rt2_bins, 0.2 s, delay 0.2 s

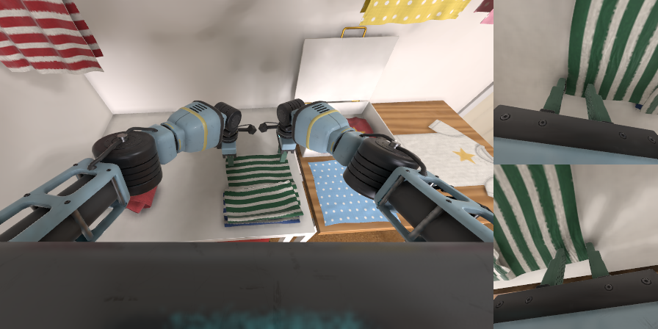R 612 -139 135, -4 0 -100, 100 6 -4, 34. L 593 63 137, -3 0 -100, -100 -7 3, 34. Base. Head 0 55. Camera 144 0 736, 57 0 -82, 0 -100 0

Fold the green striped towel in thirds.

0 129 128 126 128 128 128 176 128 128 126 128 128 128 177 128 128 128 128 128
